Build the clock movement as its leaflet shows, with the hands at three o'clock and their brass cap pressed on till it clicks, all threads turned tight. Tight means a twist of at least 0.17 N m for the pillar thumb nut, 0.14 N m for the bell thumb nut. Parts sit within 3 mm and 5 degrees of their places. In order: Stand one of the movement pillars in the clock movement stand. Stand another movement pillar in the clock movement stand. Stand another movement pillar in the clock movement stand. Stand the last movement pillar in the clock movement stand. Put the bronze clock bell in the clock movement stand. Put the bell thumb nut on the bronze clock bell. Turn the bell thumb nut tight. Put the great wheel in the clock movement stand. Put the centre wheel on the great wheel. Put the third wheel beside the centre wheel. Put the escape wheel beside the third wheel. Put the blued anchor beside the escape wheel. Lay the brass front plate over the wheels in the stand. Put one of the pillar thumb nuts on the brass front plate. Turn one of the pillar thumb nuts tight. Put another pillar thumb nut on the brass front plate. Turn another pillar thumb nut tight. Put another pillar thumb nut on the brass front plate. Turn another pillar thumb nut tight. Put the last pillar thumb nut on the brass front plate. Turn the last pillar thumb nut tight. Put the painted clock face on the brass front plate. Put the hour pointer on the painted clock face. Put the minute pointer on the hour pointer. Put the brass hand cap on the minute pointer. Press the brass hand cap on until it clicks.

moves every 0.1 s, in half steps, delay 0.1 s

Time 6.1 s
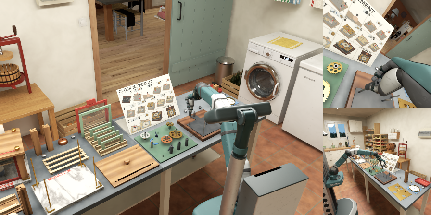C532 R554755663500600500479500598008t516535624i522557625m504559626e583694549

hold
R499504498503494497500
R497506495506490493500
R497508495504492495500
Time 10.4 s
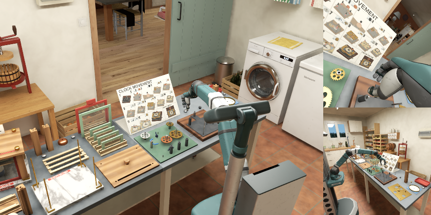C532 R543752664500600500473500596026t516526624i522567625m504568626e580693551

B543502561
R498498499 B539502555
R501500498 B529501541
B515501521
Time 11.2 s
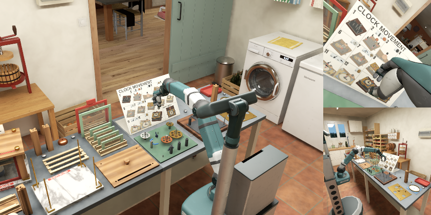C532 R501752666500600501456500590026t516526624i522567625m504568626e556693563

hold
hold
hold
E495501
E474504
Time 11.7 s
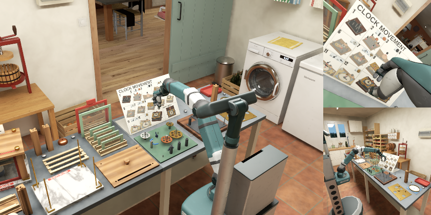C532 R501753667500600501456500590026t516526624i522567625m504568626e556693563

E442508
E408512
E386515
E382516
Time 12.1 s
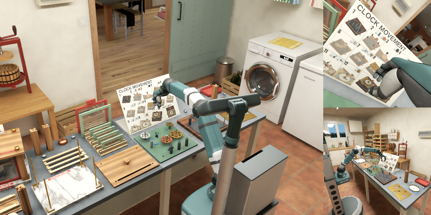C532 R501753667500600501456500590026t516526624i522567625m504568626e556693563

E398514
E431510
hold
hold
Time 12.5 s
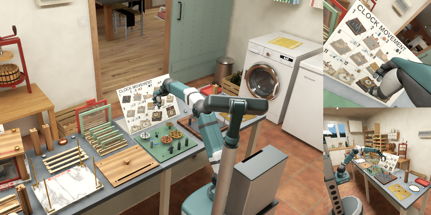C532 R501753667500600501456500590026t516526624i522567625m504568626e556693563

hold
hold
hold
hold
R510506472t500499500i500501500m500501500
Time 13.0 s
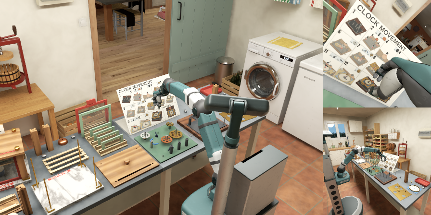C532 R501753667500600501456500590026t516526624i522567625m504568626e556693563

R517514441500498500500
R525518409
R527524396500496500500
R531526392
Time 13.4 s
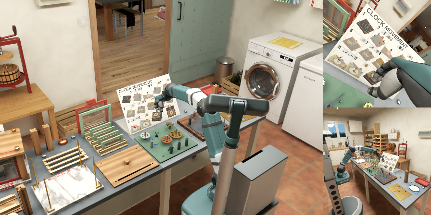C532 R505756653500600501455499589028t515525624i522568625m504569626e559685554

R530526390498496498500
R530524390498496498500
R530526388498494498500
R530526388498494498500
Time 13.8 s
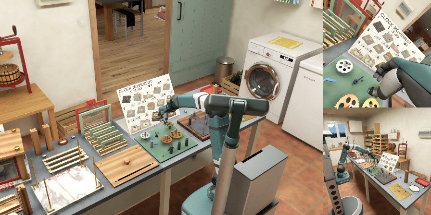C532 R511761631500600501452499588028t515525624i522568625m504569626e567675537

R530526388498494500500
R528526390498494500500
R529526392498492498500
R525522407498494498500
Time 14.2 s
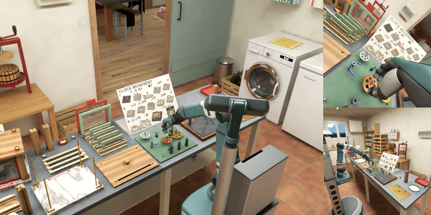C532 R518767608499600501448499586028t515525624i522568625m504569626e575670521

R518516426498494498500
R509508458
R501504484
hold
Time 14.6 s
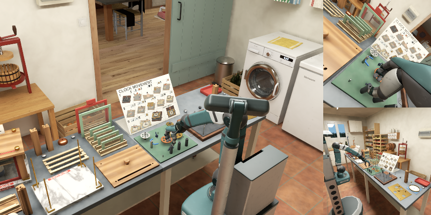C532 R521769595500600501445499584028t515525624i522568625m504569626e581669511

R498500500
hold
hold
R504516501500502500500
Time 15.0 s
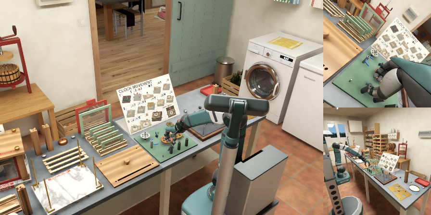C532 R521769595500600500445500584028t515525624i522568625m504569626e581669511

R508532501
R506542501500502500500
R504540499
R502524500
